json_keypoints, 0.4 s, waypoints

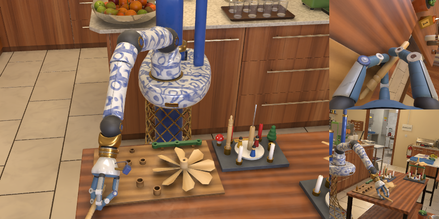R 807 -144 27, 70 -4 -71, 30 -89 34, 14, tips 0 4 141, 17 9 147, -18 13 150. Base. Camera 1608 120 901, -84 -7 -53, -8 100 0
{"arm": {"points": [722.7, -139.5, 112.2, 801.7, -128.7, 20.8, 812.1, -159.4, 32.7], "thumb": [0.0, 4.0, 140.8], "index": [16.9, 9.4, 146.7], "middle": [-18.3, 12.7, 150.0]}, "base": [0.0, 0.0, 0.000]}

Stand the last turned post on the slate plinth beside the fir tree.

{"arm": {"points": [722.4, -140.4, 125.1, 802.4, -132.7, 34.9, 810.6, -157.0, 44.2], "thumb": [0.0, -1.2, 140.6], "index": [16.9, 9.3, 146.7], "middle": [-12.3, 6.7, 147.5]}, "base": [-0.1, 0.0, 0.000]}
